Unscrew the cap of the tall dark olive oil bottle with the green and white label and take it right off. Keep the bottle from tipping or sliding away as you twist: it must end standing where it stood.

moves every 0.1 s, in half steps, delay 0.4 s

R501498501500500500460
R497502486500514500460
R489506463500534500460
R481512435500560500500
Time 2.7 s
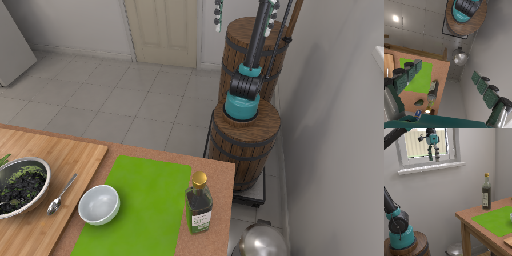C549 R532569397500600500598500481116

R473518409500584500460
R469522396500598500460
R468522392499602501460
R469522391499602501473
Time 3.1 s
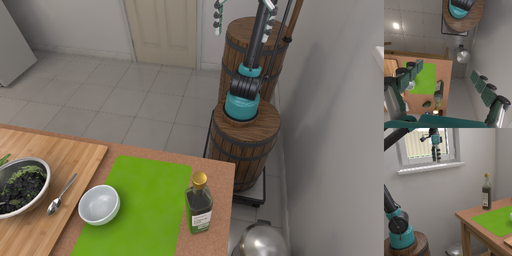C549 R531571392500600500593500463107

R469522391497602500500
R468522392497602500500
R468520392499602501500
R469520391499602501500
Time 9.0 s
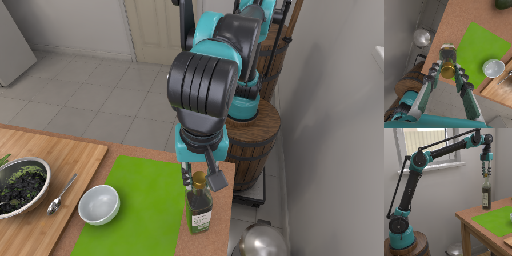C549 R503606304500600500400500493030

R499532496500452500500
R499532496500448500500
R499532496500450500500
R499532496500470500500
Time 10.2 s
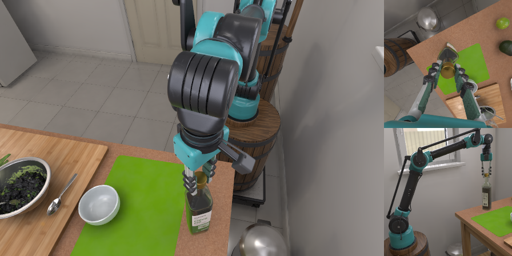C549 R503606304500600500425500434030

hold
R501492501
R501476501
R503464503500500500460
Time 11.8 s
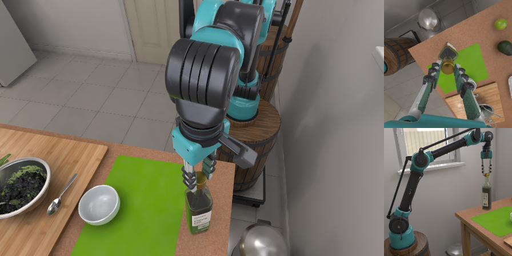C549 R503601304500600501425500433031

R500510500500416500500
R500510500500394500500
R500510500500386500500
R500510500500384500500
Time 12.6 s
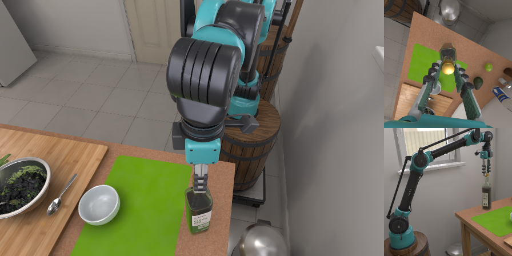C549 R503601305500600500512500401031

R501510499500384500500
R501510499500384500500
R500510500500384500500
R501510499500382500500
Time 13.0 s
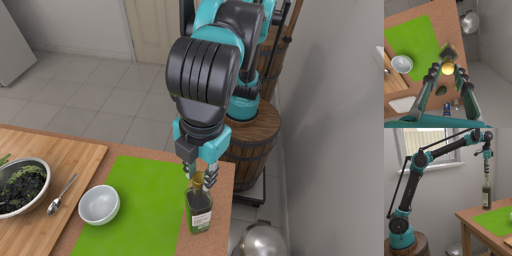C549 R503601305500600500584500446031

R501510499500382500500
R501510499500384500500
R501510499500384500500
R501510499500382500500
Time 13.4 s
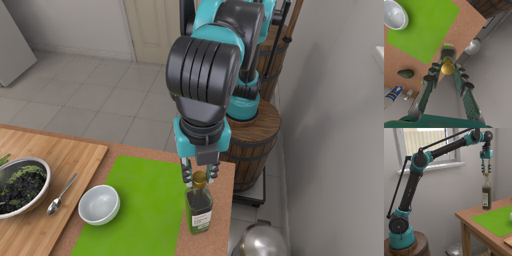C549 R503601305500600500595500530031

R501508499500382500500
R501506499500384500500
R501506501500384500500
R501504501500386500500
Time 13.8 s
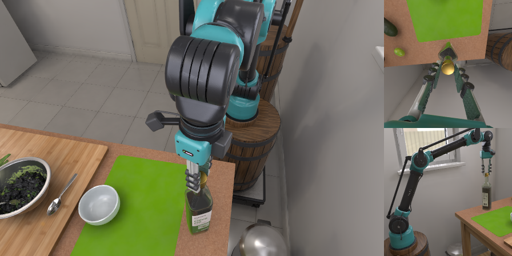C549 R503601305500600500538500592031

R501502501500400500500
R501498501501420501500
R501488501500452500500
R503476503
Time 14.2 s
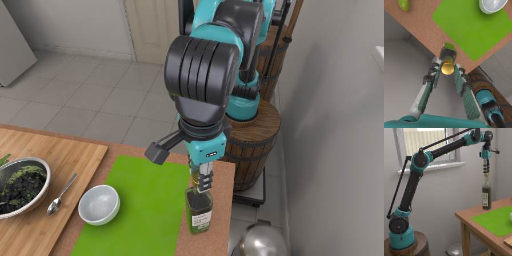C549 R503601305500600500454500589031

R503464503
R503460503
R501474501
hold
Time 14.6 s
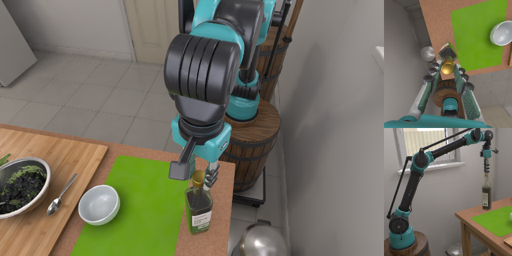C549 R503599304501600500418500557031

hold
hold
hold
hold
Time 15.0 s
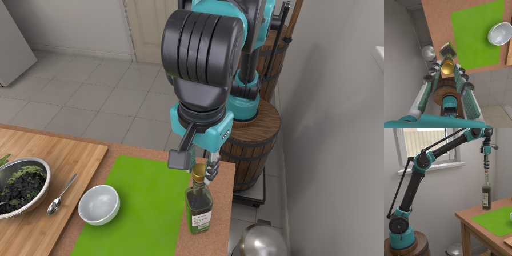C549 R503593304501600500418500557031

R503494503
hold
R503494503
R503496503
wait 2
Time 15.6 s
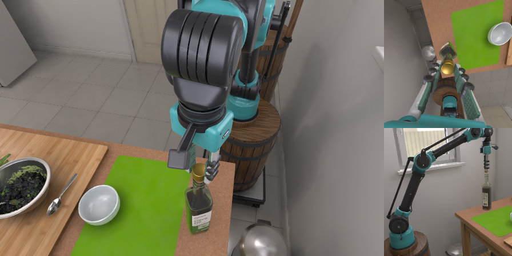C549 R503593305501600500418500557031

R477496517500504500500
R451494533500508500500
R421492551500514500500
R403492563500518503500
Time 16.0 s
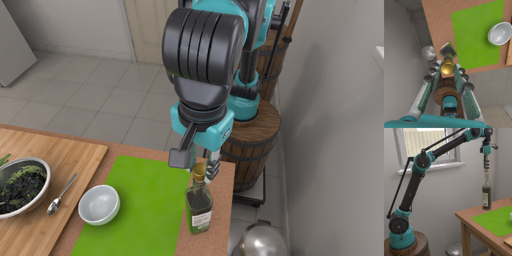C549 R503593305501600500418500557031

R393500570500522503500
R397514569501522501500
R413548556501518501500
R434582544501514501500
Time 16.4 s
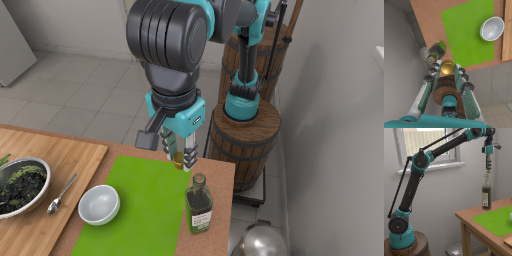C549 R490593313501600500422501563031

R463606528501508501500
R487618512
R500622503
R501624501500502500500
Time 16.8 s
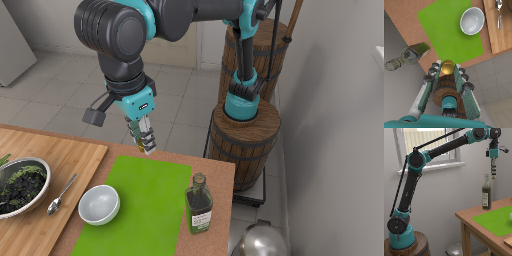C549 R469600326501600500432501574031

R503624503500506500500
R503620503500510500500
R503608500500510500500
R503594500500508500500
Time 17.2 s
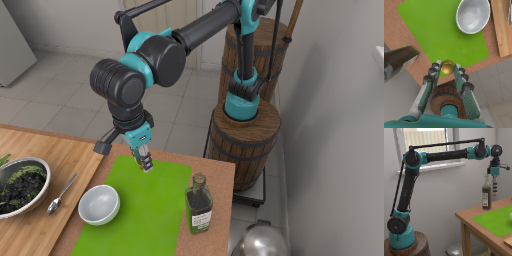C549 R465627329500600500434500575031

R503578500500508500500
R501562501500506500500
R501546501500504500500
R503532503500504500500
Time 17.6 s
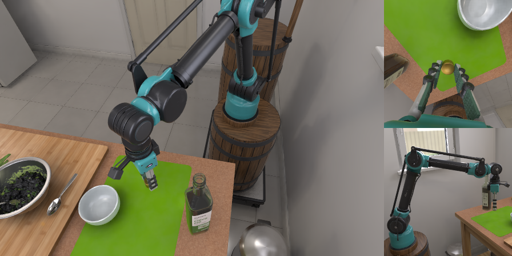C549 R466656329500600500440500580031

R501516501
R501506501
hold
hold
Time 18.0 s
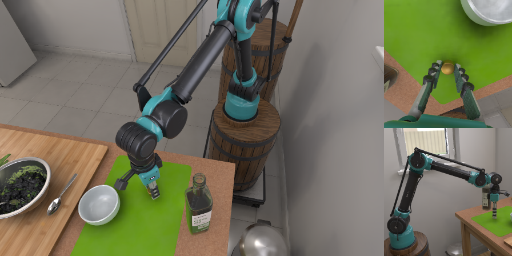C549 R466667329500600500443500582031

R501496501
hold
hold
hold
R503496500500500500515
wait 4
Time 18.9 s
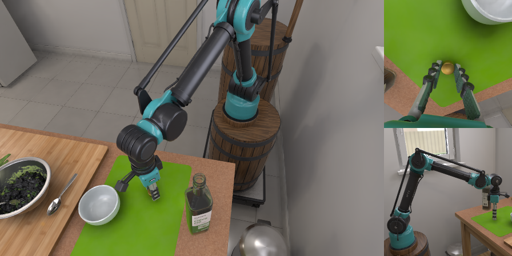C549 R465669329500600500444500583031

hold
hold
hold
R503490503
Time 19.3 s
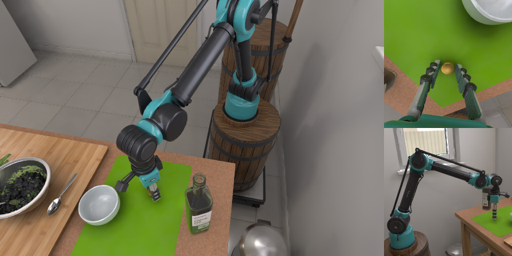C549 R465669329500600500444500583044

R503470503
R503444503
R501418504
R500400511
R500396520
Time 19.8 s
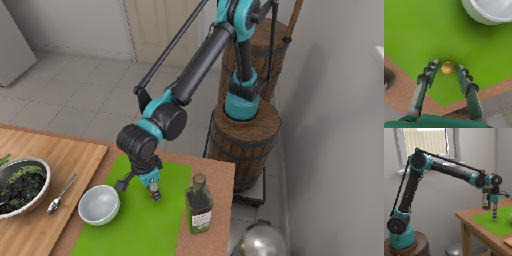C549 R466668329500600500444500583046

R499398531
R498400541
R496410545
R496428540
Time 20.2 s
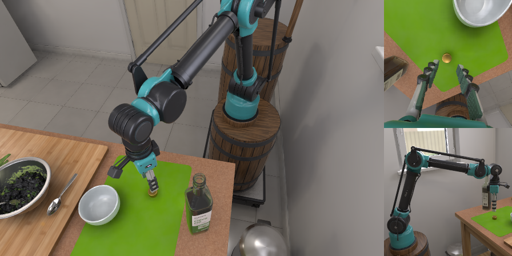C549 R465649330500600500444500583046

R498448530
R500470517
R501486507
hold
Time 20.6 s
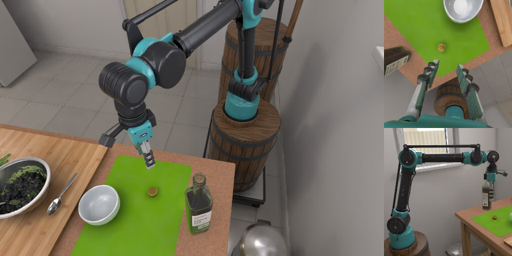C549 R464628339500600500443500583046

hold
hold
hold
hold
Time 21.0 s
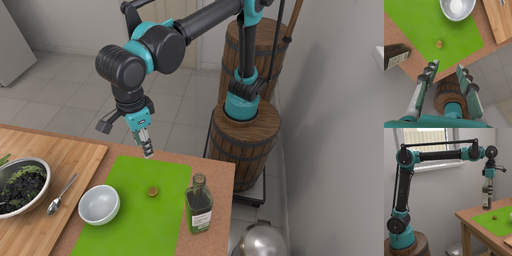C549 R464624342500600500444500583046

hold
hold
hold
hold
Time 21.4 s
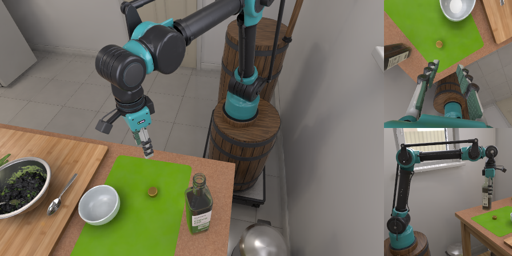C549 R464624342500600500444500583046

hold
hold
hold
hold
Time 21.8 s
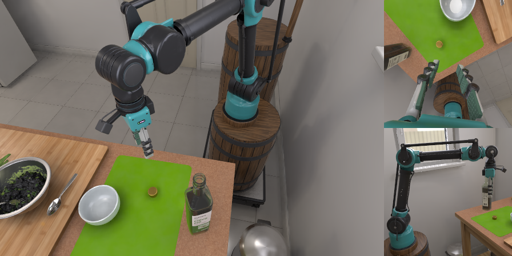C549 R464624342500600500444500583046

done
